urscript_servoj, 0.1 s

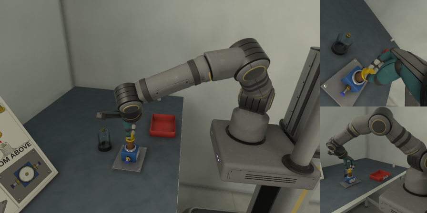R joints -61 46 -47 83 -4 73 108, 491 125 958, 1 0 -100, 7 -100 0, 11, tips 14 27 104, 17 51 105, 3 50 104. Torso joints 560. Base. Camera 362 699 1371, 5 -89 -46, -100 -8 5
servoj([-1.0585, 0.7958, -0.8127, 1.4547, -0.0691, 1.2761, 1.8903])
rq_move(220)
set_thumb([0.014, 0.027, 0.104])
set_index([0.017, 0.051, 0.105])
set_middle([0.003, 0.050, 0.104])
set_torso([0.560])
set_base([0.000, 0.000, 0.0000])

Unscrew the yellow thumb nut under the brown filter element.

servoj([-1.1807, 0.5441, -0.8226, 1.8180, -0.3274, 0.7913, 1.5530])
rq_move(255)
set_thumb([0.015, 0.050, 0.095])
set_index([0.017, 0.036, 0.099])
set_middle([0.004, 0.044, 0.102])
set_base([0.000, 0.000, -0.0001])
